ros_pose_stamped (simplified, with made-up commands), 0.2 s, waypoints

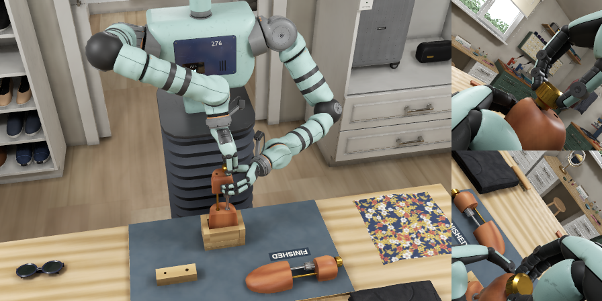R 419 2 284, -11 -4 -99, 98 13 -12, 20, tips 13 24 104, 20 57 105, 5 58 104. L 414 -11 231, -1 -100 -4, -100 1 -5, 50, tips 13 -9 104, 17 -71 106, 4 -71 105. Base. Camera 1423 -168 1153, -77 13 -62, 17 98 -1
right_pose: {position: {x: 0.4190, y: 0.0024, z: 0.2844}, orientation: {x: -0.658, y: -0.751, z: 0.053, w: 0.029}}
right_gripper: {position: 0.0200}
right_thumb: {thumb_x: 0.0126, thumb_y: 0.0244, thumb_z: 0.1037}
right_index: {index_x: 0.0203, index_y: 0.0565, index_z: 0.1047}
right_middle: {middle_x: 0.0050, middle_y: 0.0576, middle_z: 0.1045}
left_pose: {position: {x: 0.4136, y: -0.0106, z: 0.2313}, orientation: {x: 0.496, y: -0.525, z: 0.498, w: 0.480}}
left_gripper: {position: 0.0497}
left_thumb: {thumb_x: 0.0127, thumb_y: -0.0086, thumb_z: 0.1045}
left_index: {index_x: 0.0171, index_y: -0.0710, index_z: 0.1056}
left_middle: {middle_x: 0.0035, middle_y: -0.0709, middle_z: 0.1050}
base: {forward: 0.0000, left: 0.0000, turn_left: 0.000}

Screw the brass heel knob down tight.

right_pose: {position: {x: 0.4191, y: 0.0045, z: 0.2843}, orientation: {x: -0.917, y: -0.396, z: 0.023, w: 0.047}}
right_gripper: {position: 0.0046}
right_thumb: {thumb_x: 0.0149, thumb_y: 0.0467, thumb_z: 0.0956}
right_index: {index_x: 0.0185, index_y: 0.0455, index_z: 0.1017}
right_middle: {middle_x: 0.0051, middle_y: 0.0465, middle_z: 0.1005}
left_pose: {position: {x: 0.4135, y: -0.0099, z: 0.2312}, orientation: {x: 0.496, y: -0.528, z: 0.497, w: 0.478}}
left_gripper: {position: 0.0350}
left_thumb: {thumb_x: 0.0138, thumb_y: -0.0246, thumb_z: 0.1025}
left_index: {index_x: 0.0176, index_y: -0.0619, index_z: 0.1046}
left_middle: {middle_x: 0.0034, middle_y: -0.0648, middle_z: 0.1043}
base: {forward: 0.0005, left: 0.0008, turn_left: 0.000}
